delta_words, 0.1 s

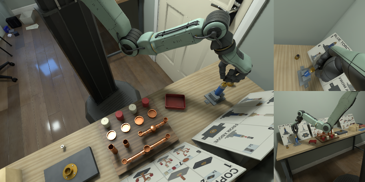R 353 511 397, 0 100 0, 93 -1 -36, 1, tips 20 44 148, 31 65 150, 8 64 149, -13 49 73. Base. Camera 689, -5 83 55, 100 6 0

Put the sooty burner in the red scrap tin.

R left 41 down 12 near 5 ccw 2 close 1t501508498i499495498m500497499r500501498 B500500500
